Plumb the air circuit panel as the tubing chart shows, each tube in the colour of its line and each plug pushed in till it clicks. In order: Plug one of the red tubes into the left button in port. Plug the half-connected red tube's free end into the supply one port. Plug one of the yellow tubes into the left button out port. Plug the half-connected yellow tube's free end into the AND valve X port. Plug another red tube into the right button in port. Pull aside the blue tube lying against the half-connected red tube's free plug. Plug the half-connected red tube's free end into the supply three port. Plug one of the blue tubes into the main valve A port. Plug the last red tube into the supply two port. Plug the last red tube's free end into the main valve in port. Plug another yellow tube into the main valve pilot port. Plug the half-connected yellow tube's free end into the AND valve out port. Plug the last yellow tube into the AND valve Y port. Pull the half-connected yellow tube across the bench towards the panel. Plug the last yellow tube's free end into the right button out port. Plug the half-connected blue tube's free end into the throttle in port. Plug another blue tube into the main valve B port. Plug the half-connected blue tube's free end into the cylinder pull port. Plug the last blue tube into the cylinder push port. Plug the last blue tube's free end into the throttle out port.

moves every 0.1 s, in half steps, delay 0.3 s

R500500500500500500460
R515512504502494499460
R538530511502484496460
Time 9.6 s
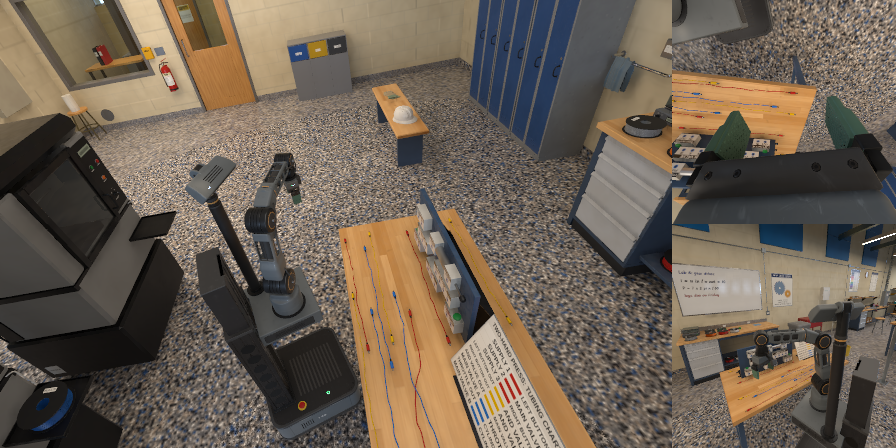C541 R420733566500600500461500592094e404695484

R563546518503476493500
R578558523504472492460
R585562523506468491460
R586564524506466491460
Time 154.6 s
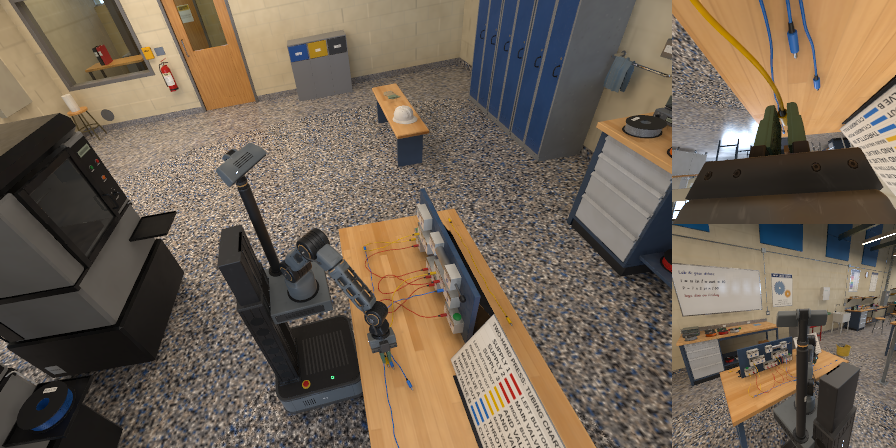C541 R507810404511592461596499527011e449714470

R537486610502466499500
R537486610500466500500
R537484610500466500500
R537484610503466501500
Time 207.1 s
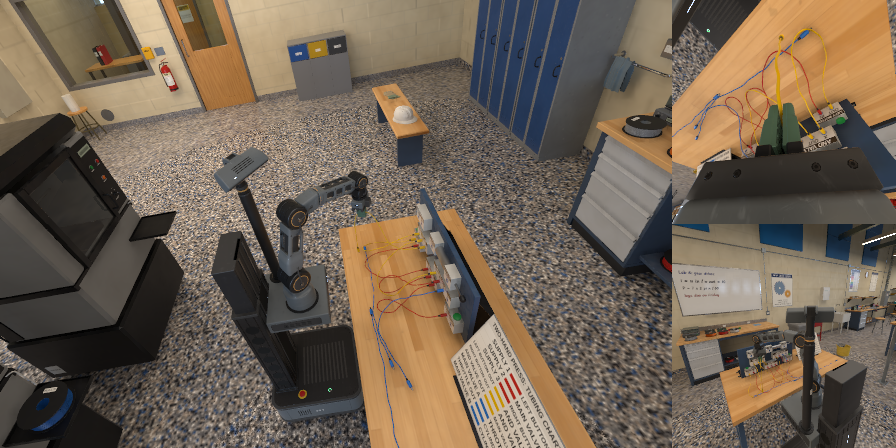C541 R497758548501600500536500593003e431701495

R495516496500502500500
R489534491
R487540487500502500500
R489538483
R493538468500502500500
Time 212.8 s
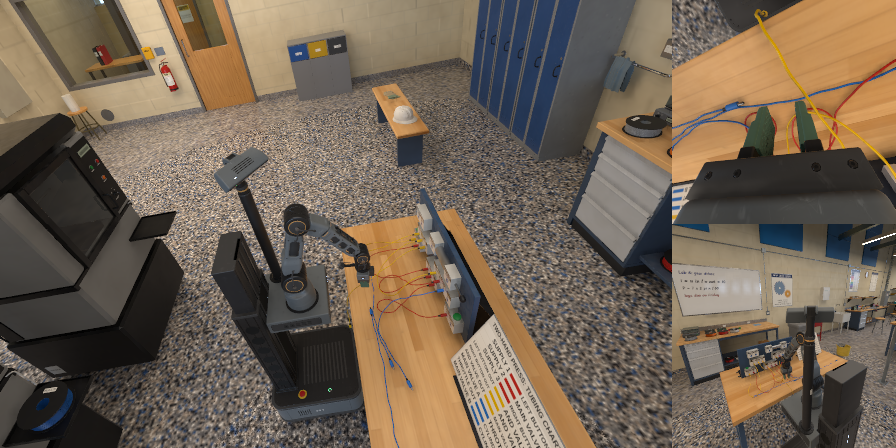C541 R490815494498600500506500600028e436701485

R458504506497470514500
R464504507496474512500
R473502506497480509500
R482502502499486506500
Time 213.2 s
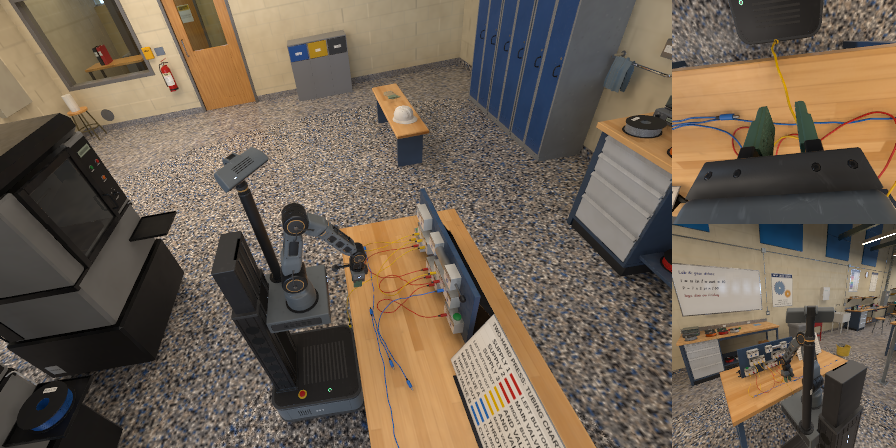C541 R480816496487599497480500598028e435701486

R491500501
R498500501501498502500
R500500500
hold
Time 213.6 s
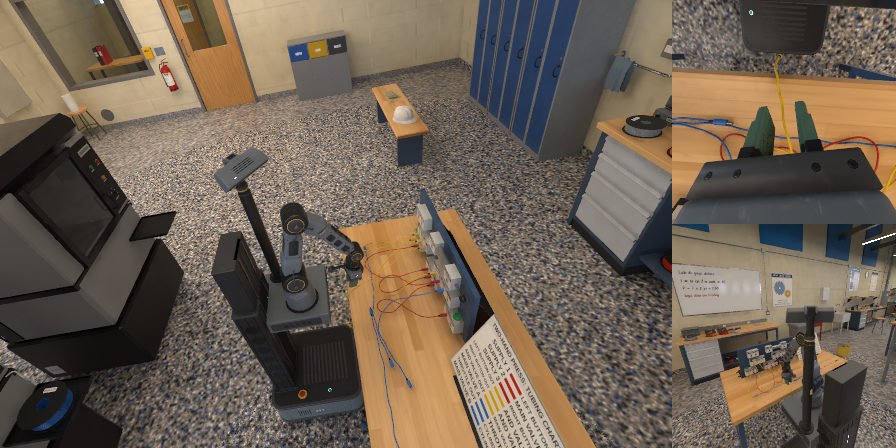C541 R474817497482598494467500594028e434700487

hold
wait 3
R494526492497500507494
R490552485495500511500
R492560488497500509500
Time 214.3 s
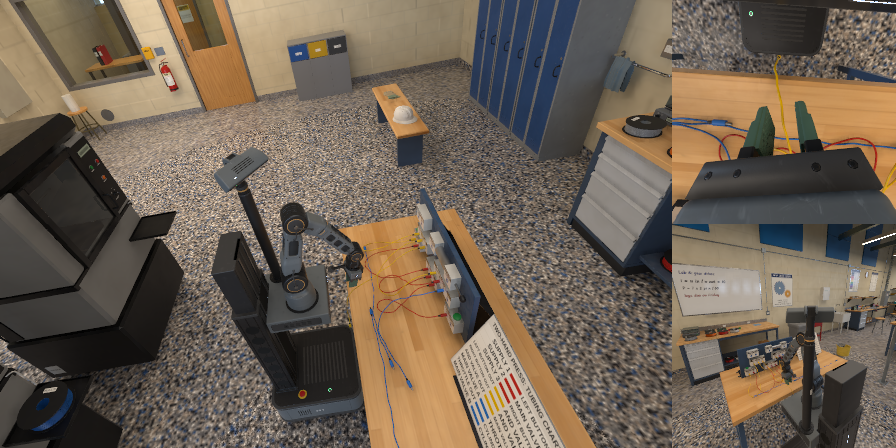C541 R474817497481598494466499594028e434700487

R496552493499500506500
R498544497
R500536500
R500520500
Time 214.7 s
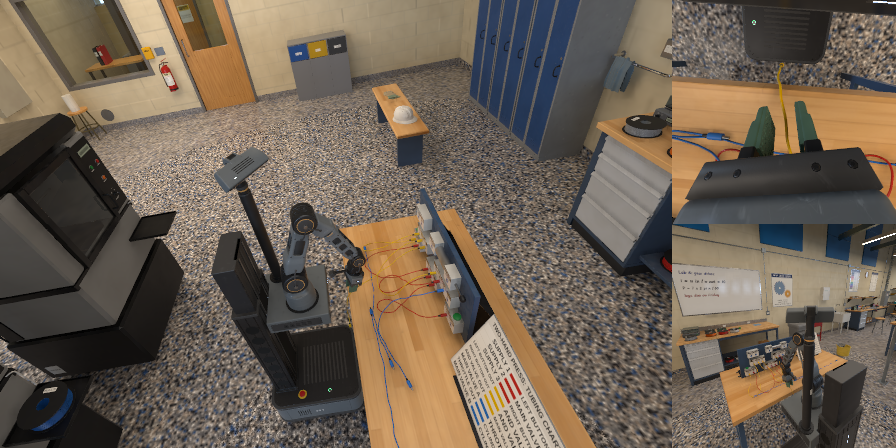C541 R473825495475597492466499594023e444704489

hold
hold
R500500500500500500478
R500500500
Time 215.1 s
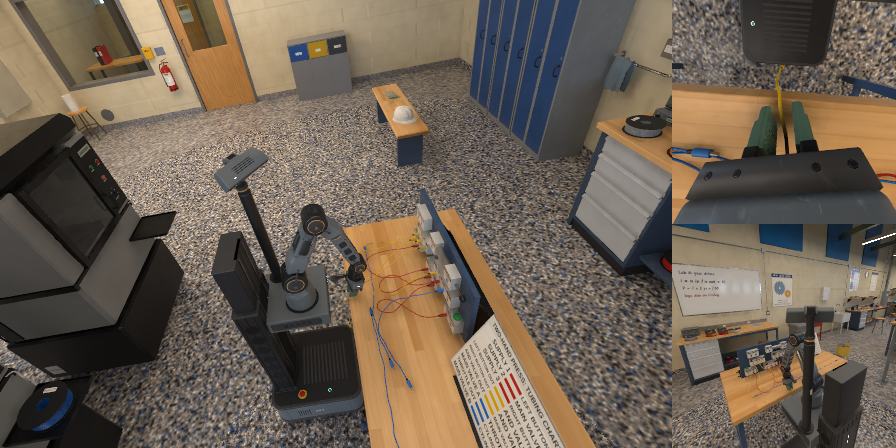C541 R473833494475596492466499594022e452707490

hold
hold
hold
hold
hold
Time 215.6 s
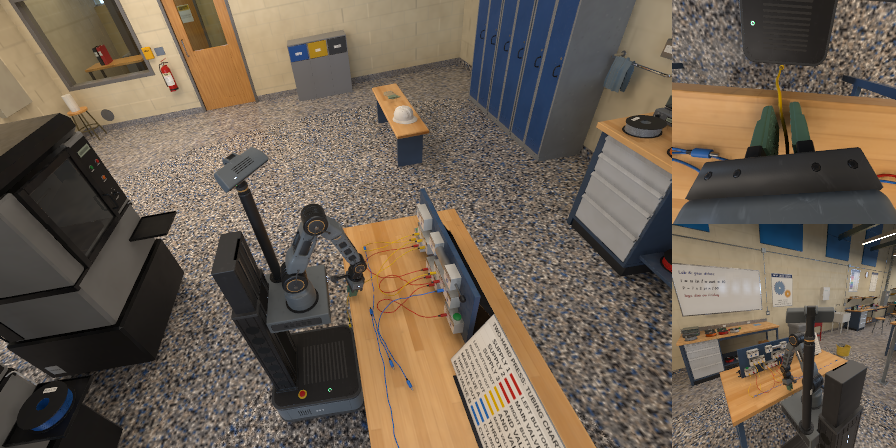C541 R473833494475596492466499594013e452707490

hold
R500468500
R501434502
R499408503
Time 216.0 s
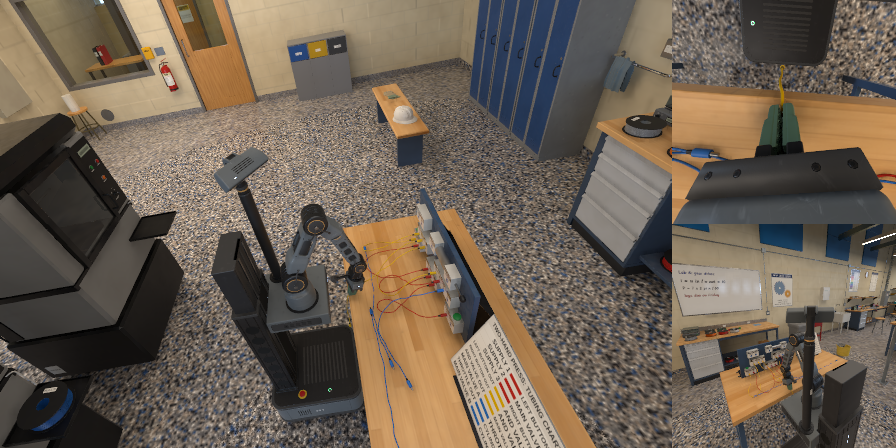C541 R473833494475596492466499594003e452707490

R502396503
R502390503
R502388503
R503390505
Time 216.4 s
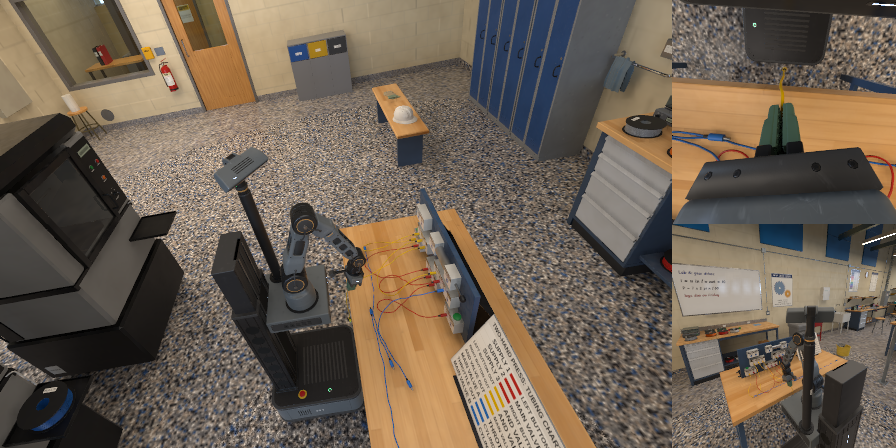C541 R473818495475596492466499594003e434700486

R506394506
R511404509498502501500
R516416513498504501500
R521424517501506502500
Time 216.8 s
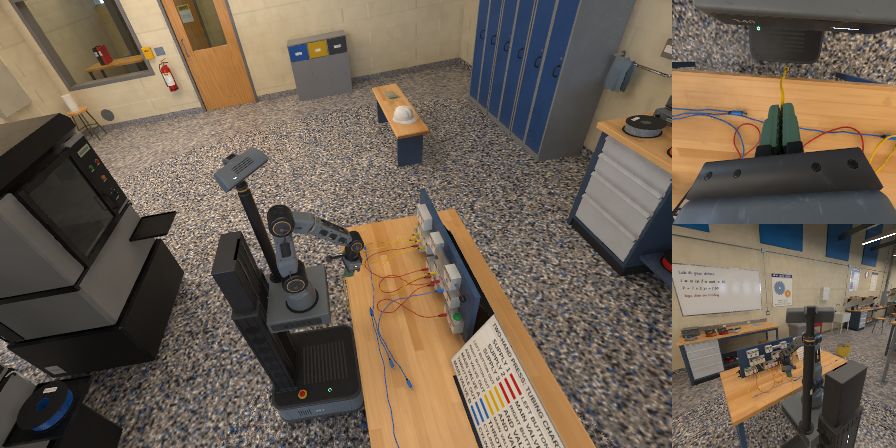C541 R474797495475597492466499594003e420698483

R525426519501506502500
R525426519500506500500
R522432519
R517446515500504500500
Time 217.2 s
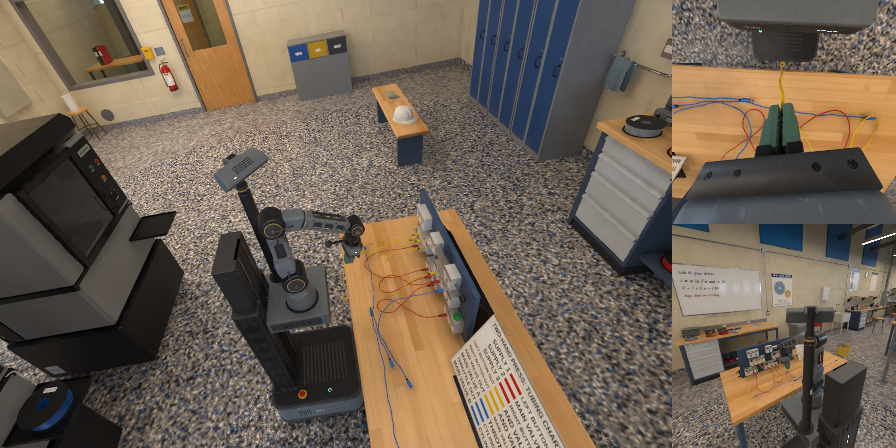C541 R477778498475596492469499595003e413698481

R514464514500506500500
R508482526501518502500
R505494540500532500500
R502500547500538500500
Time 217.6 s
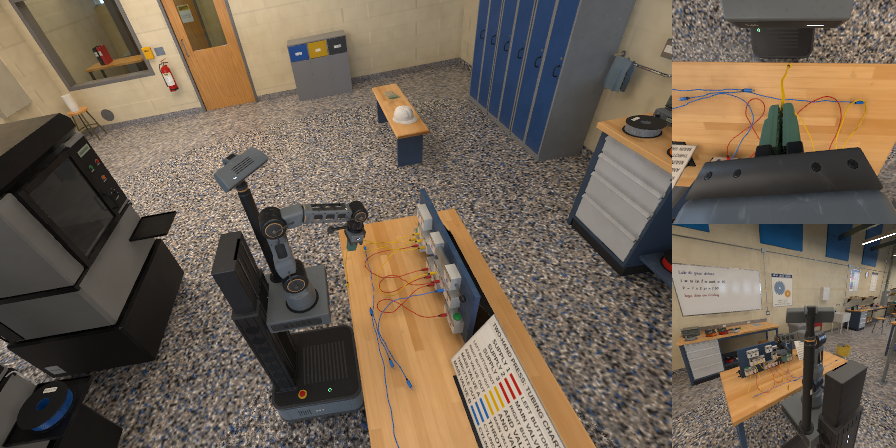C541 R482763502475596493473500596003e415698482

R502500547500538500500
R502500547500538500500
R503500548502538499500
R503500548503538501500
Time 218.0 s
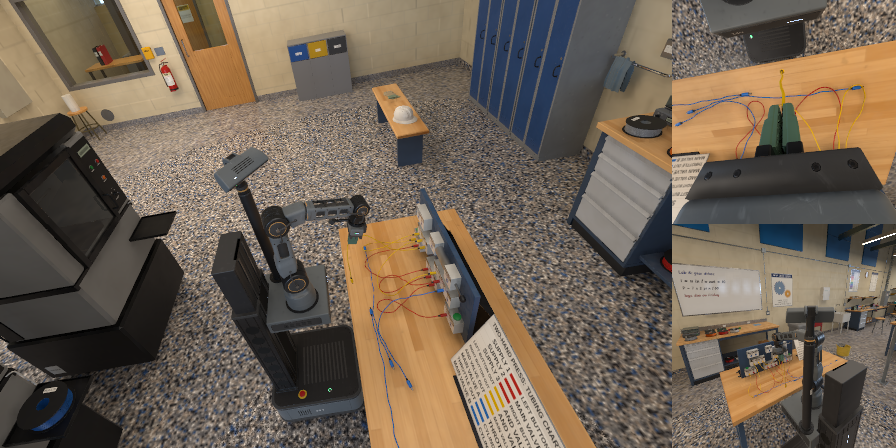C541 R483761511473596499496500600003e418698483

R502500547501540502500
R502500547500540500500
R504500545500538500500
R504500545502538499500
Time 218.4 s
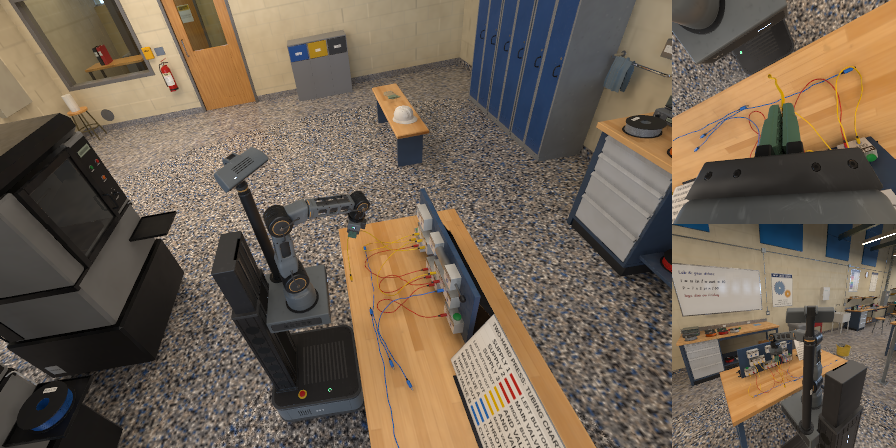C541 R483761520474596506521500598003e420698484

R504500545502538499500
R503498548502538499500
R505500547500538500500
R504500545500540500500
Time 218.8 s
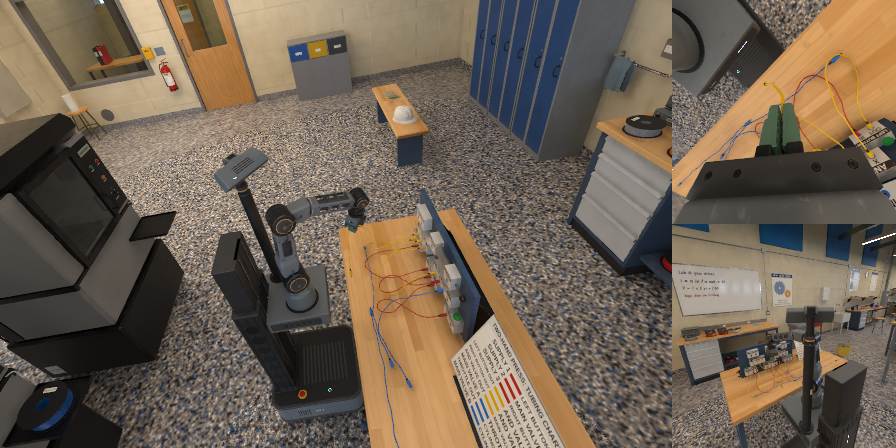C541 R484761530477596513549500587003e421698485

R504500545500540500500
R504498545502538499500
R505500547502538499500
R504500545500538500500
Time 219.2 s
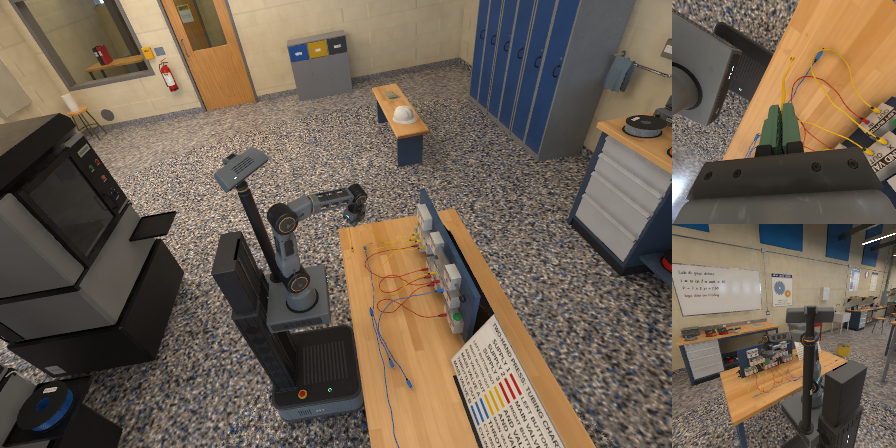C541 R485761541482597520575500567003e423699487

R503500541501536502500
R503498527502522499500
R501498509502508499500
hold
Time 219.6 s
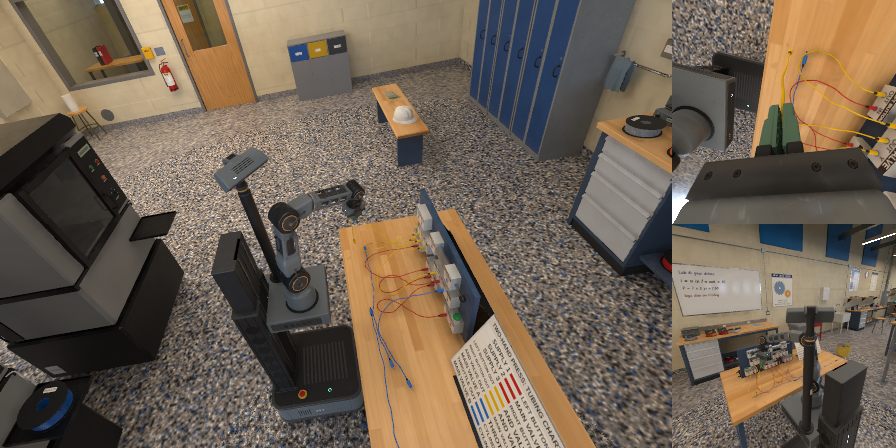C541 R486761550488597523589500546003e425699489

hold
hold
hold
hold
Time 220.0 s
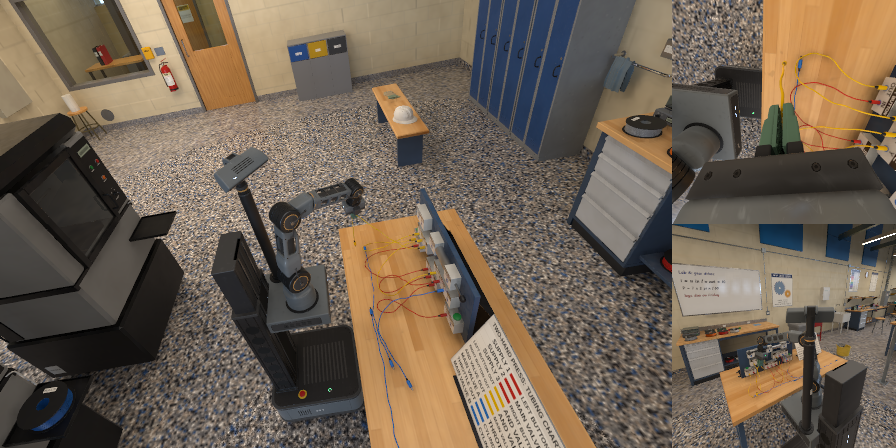C541 R486761554491596525593499536003e425699489

hold
hold
hold
hold
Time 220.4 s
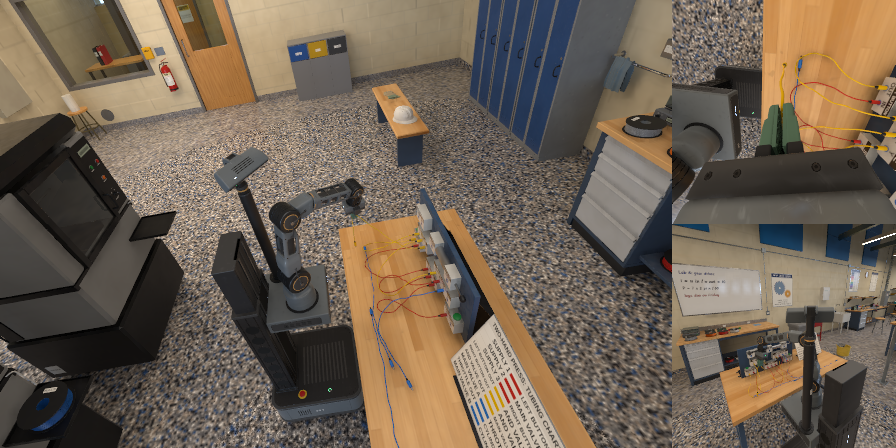C541 R486761554491596525593499537003e425699489

hold
hold
hold
hold
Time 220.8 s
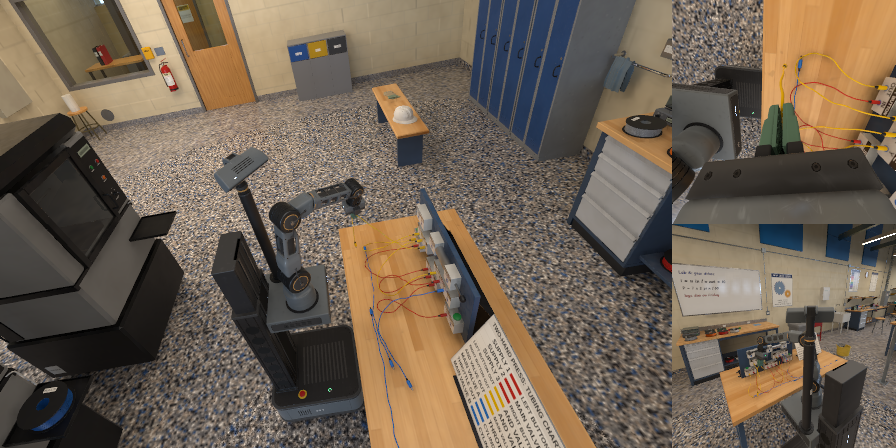C541 R486761554491596525593499537003e425699489

hold
hold
hold
hold
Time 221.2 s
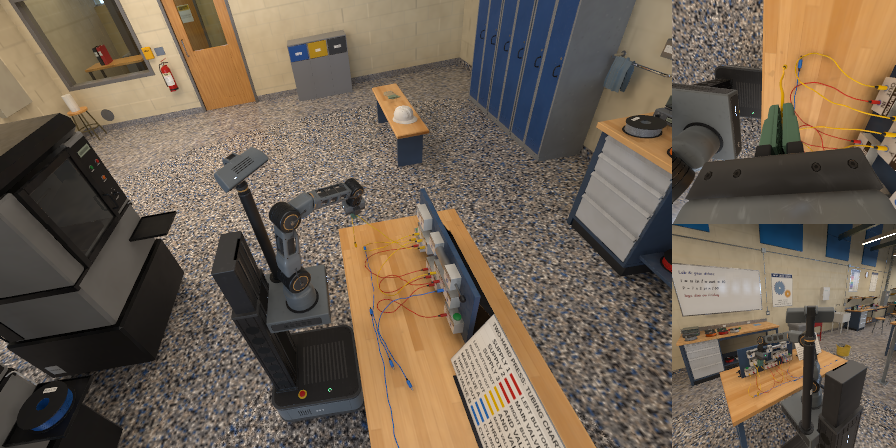C541 R486761554491596525593499537003e425699489

hold
hold
hold
R502514499500504500500
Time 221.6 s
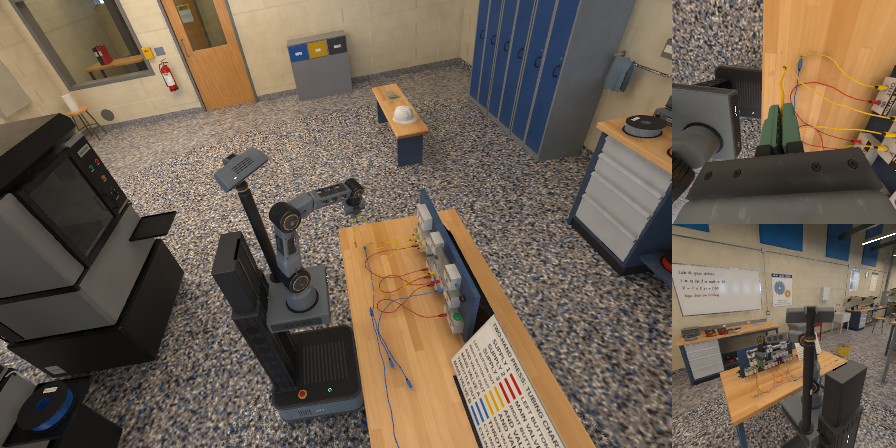C541 R486761554491596525593499537003e425699489

R502530499500508500500
R503536498500510500500
R502534496500512500500
R503532486500512500500
R504530473500512500500
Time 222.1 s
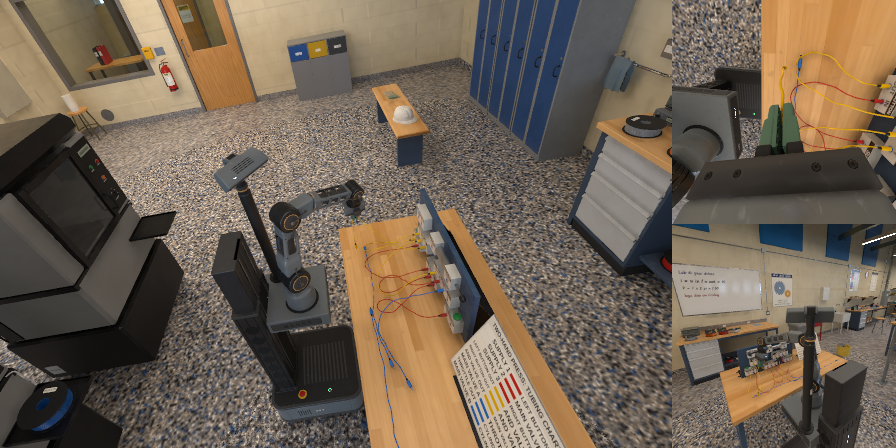C541 R487765553491596525594500534003e425699489

R504524456500512500500
R506520443500512500500
R504520437500510500500
R504522437498510501500
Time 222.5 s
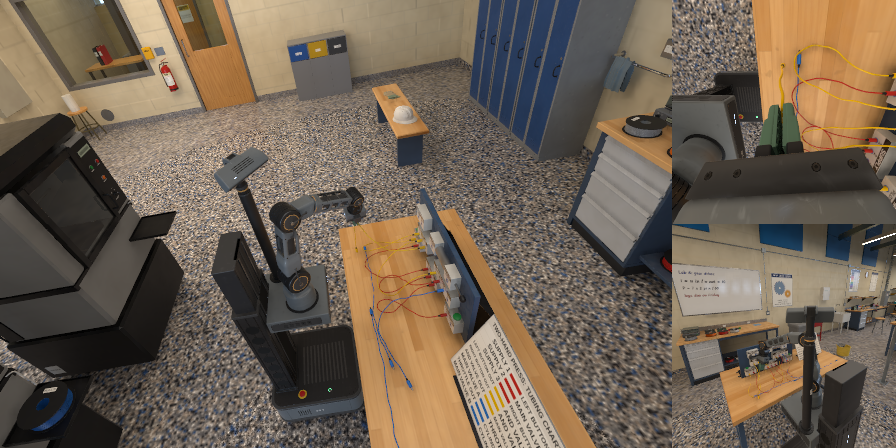C541 R487772550493596526597500525003e425699489

R504524437500510500500
R505528439500508500500
R505534439500506500500
R507540438502506499500
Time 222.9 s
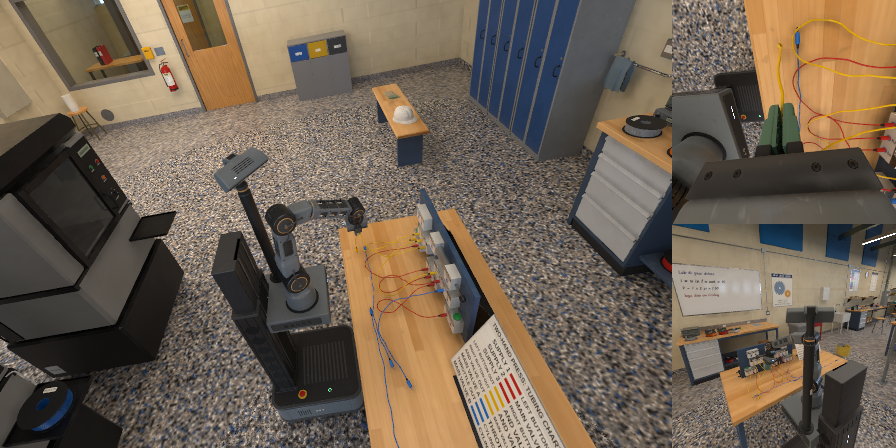C541 R488776538495596527598500517003e421698485

R505544439503504501500
R504546442503502501500
R505548446503502501500
R503550447504500499500
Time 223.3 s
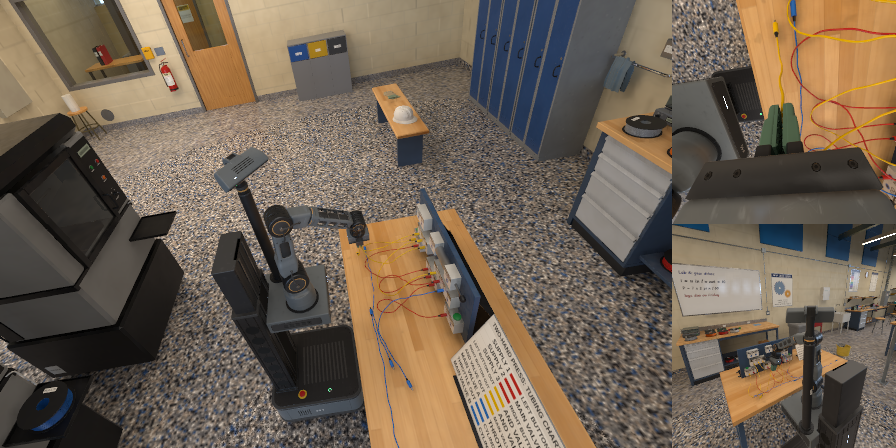C541 R489785522497596529599500512003e420698483

R504554449504498499500
R507558452504498499500
R507560457506496501500
R505562461506494501500
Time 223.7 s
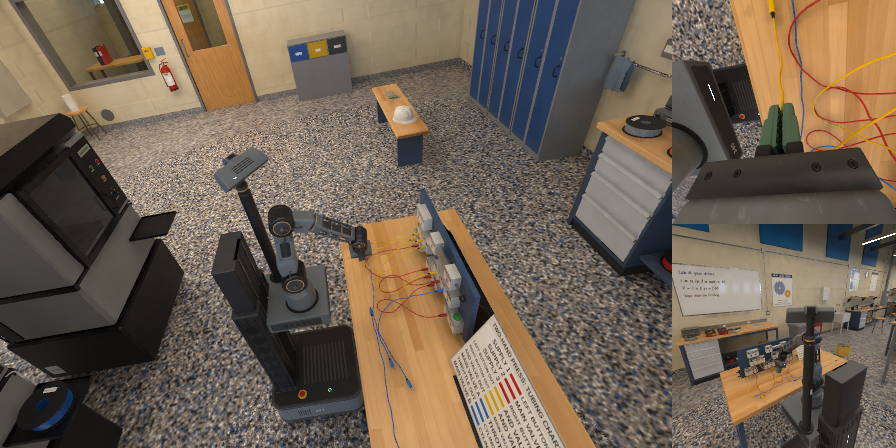C541 R490794512497595532599500511003e423699483

R506562462506494501500
R506564465506494501500
R506562469506492501500
R505558475504490499500
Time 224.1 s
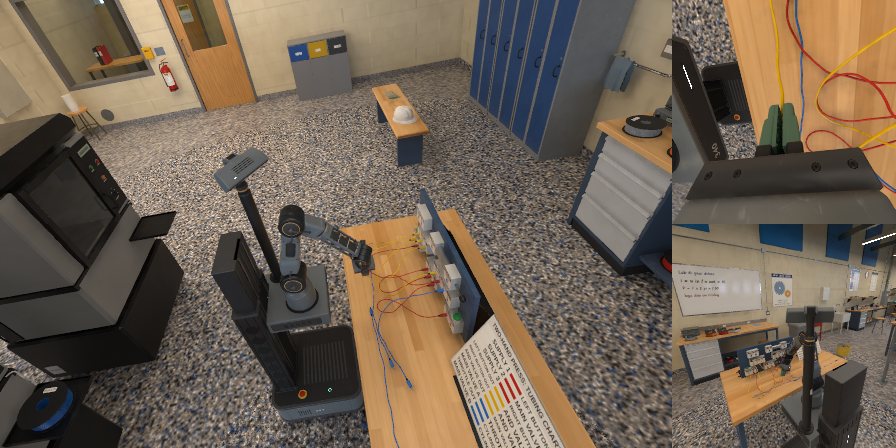C541 R491807502495593536599500514003e434700483

R504554481504490499500
R504550485503492501500
R505542489503492501500
R504532492503494501500
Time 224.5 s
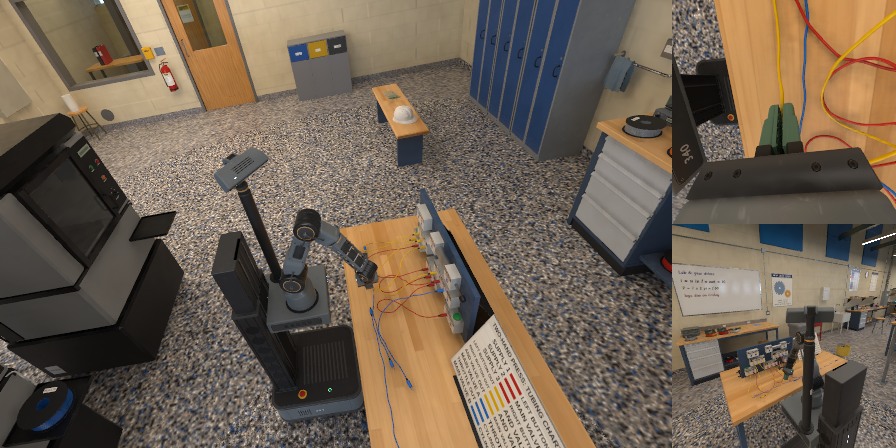C541 R492822495492591540598500521003e451707479

R501518494
R499506498500498500500
hold
hold
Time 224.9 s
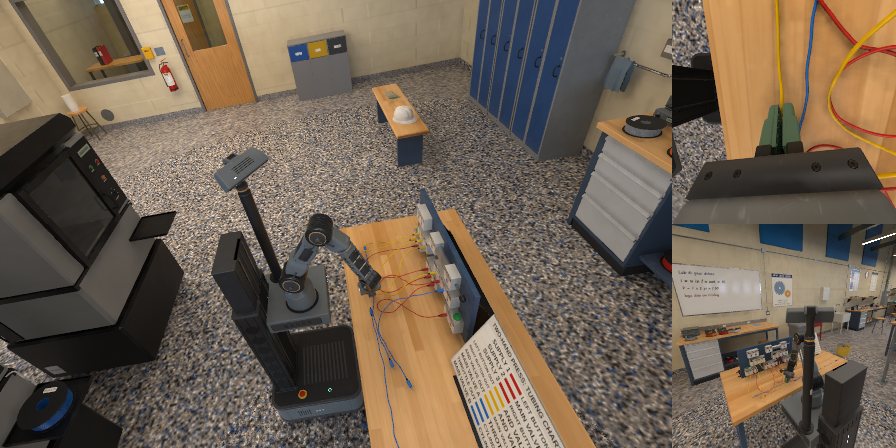C541 R493831493489590541597500526003e458711477

R500502500500498500533
R500504500497494499500
R500504500497492499500
R500504500497492499500
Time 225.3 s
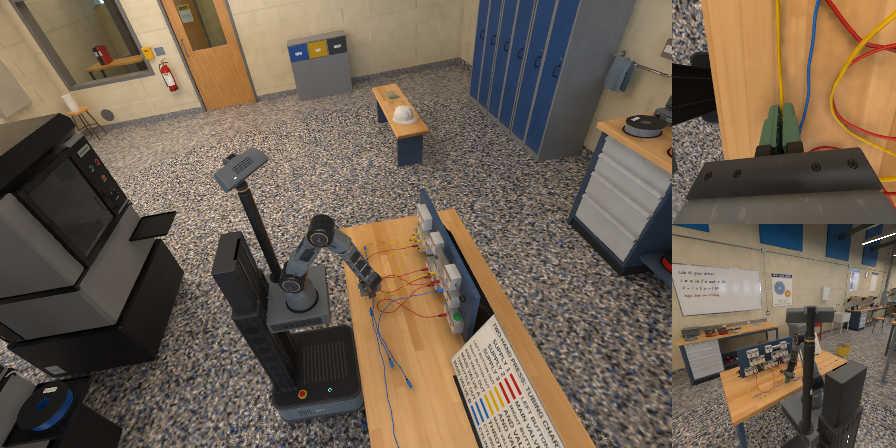C541 R493831493488590541596500527003e458711477

R500504500497494499500
R500504500499494498500
R499504498499494498500
R499504498497494499500
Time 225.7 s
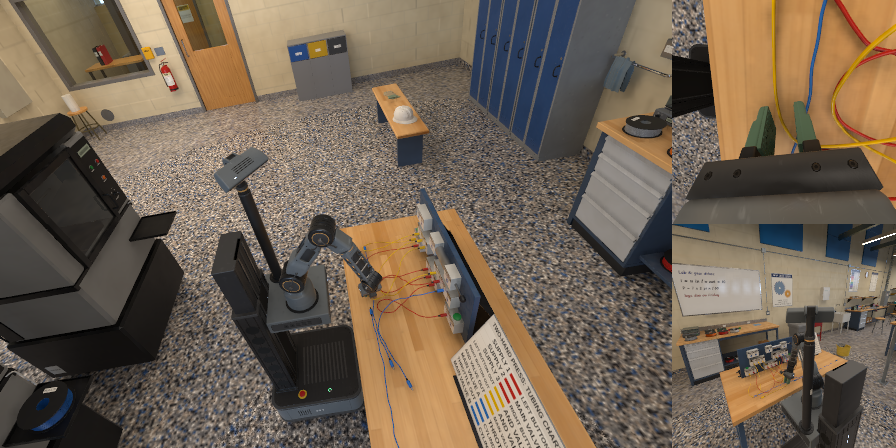C541 R493832493486591538595500533035e459711478

hold
R500502500500498500500
hold
hold
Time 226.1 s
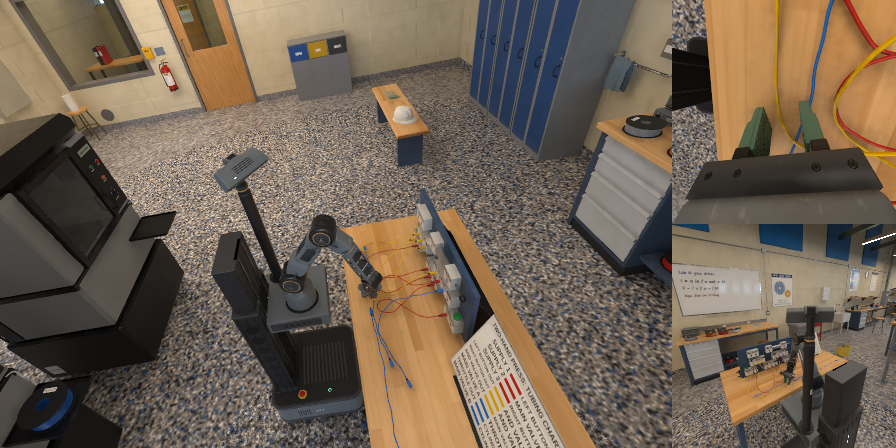C541 R493833493486592537593500536036e460712478

hold
R500494500
R501472502493492497500
R501448504487484494484
R497438509482478491500
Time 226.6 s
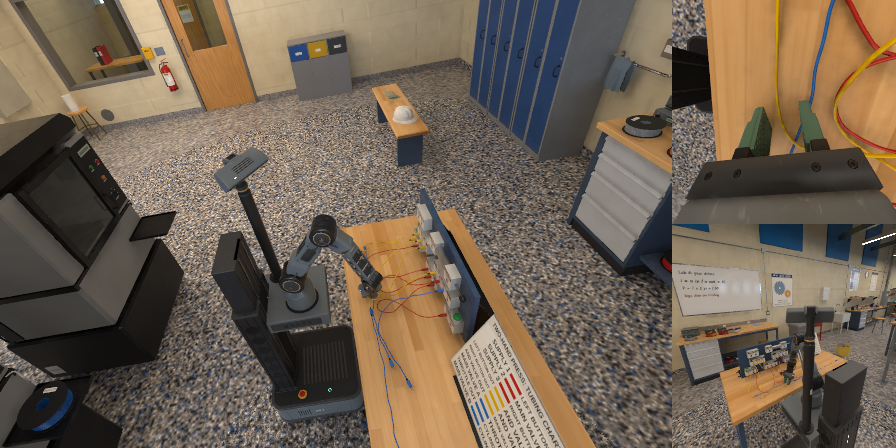C541 R493833493485592537593500537036e460712478

R495442511481474489500
R496454512481470489500
R496466515483470489500
R497474517486472490500
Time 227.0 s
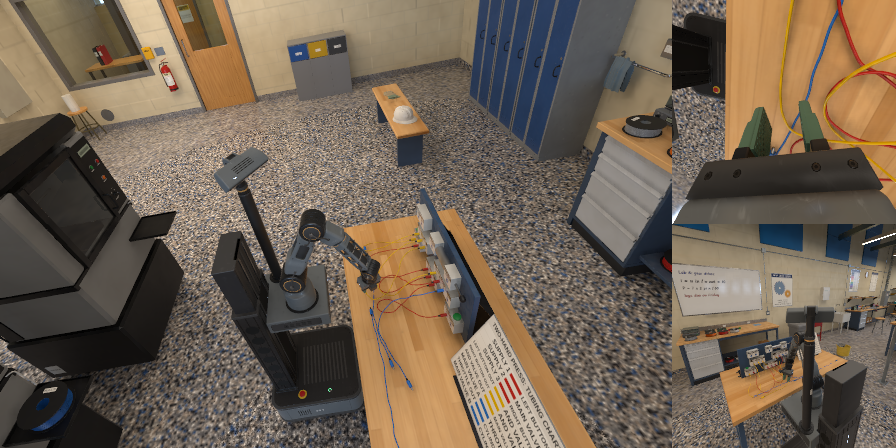C541 R492822494487596525587499548036e451706481

R497476514489476491500
R498482511490482492500
R497490507494488494500
R499496503
